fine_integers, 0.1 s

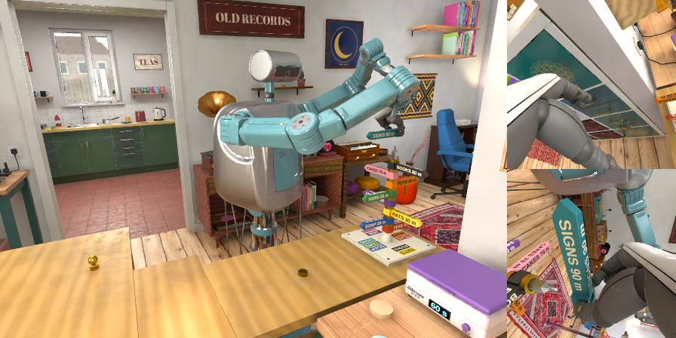R 524 16 409, 34 60 -72, -87 50 1, 10, tips 16 29 124, 16 64 125, 6 45 62. L 468 229 495, 0 0 -100, -100 0 0, 96, tips 15 12 123, 21 -106 124, 4 -106 125. Base. Camera 721 -1043 559, -57 78 -26, 81 59 -3
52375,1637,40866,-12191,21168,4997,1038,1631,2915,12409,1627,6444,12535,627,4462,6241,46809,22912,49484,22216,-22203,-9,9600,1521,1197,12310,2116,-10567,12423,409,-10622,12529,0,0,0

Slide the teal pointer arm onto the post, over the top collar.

52272,1433,38761,-12272,21183,5011,0,1830,4669,11901,1837,4739,11925,626,4414,6307,46819,22899,49482,22210,-22207,-15,9600,1521,1197,12310,2116,-10567,12423,409,-10622,12529,-23,-20,-1
